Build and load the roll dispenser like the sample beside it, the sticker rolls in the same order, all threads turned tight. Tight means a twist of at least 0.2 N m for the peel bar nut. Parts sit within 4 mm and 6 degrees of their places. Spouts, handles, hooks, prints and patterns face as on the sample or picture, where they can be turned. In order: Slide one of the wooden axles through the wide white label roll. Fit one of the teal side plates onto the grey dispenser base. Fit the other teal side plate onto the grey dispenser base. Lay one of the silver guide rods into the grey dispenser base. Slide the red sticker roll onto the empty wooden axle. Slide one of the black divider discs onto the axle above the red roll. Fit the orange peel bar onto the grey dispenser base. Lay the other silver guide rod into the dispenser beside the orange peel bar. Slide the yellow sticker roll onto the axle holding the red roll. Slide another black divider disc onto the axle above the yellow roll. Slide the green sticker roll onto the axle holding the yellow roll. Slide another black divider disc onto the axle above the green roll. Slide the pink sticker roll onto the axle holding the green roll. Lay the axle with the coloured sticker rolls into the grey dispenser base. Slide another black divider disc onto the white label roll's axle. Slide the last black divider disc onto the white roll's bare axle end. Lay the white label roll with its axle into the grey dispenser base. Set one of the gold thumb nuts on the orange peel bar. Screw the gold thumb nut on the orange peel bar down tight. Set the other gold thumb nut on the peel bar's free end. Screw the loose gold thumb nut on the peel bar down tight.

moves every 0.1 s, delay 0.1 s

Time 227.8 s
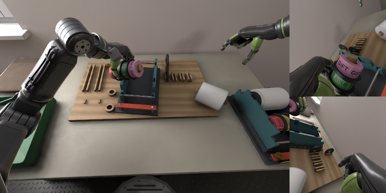C552 R587581367482598505431483570056t515498624i515595625m506544574r490540566l478539560e622554276 L481588352501600508448507415053t516487625i521415626m504422625r487420621l472446608e413585298 E500552

L518505510499488514500
L518508511498488514500
L517511511498489513500
L516511509499490511500
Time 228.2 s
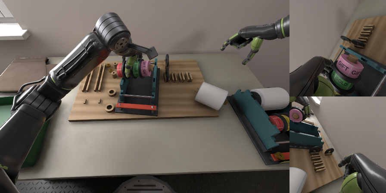C552 R587581367482598505431483570056t515498624i515595625m506544574r490540566l478539560e622554276 L488592357479598503464495407053t516487625i521415626m504422625r487420621l472446608e428579306 E500552

L509507505500494506500e518492507
L502501501500498502500
hold
hold
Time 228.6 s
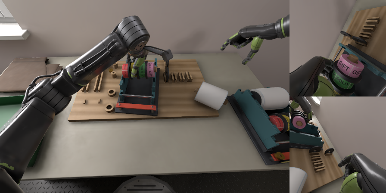C552 R587581367482598505431483570056t515498624i515595625m506544574r490540566l478539560e622553276 L490594358473596501470492405053t516487625i521415626m504422625r487420621l472446608e432577308 E500552

hold
hold
L500501499500500501500
L499505499500500502500e499496501
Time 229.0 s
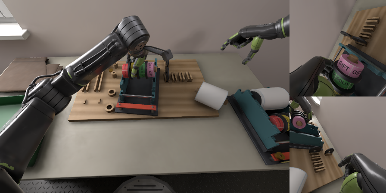C552 R587581367481598505431483570056t515498624i515595625m506544574r490540566l478539560e622553276 L491594358473596501470493405053t516487625i521415626m504422625r487420621l472446608e432577308 E500552

L499506499500500502500e497493502
L498505499500499502500e498493502
L499506499500499503500
L499505499500500503500
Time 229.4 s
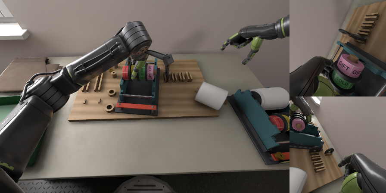C552 R587581367481598505431483570056t515498624i515595625m506544574r490540566l478539560e622553276 L490598358468595501471491405053t516487625i521415626m504422625r487420621l472446608e431575308 E500552

L497503499
L495500499
L497502499500500500500
L500504499500500501500
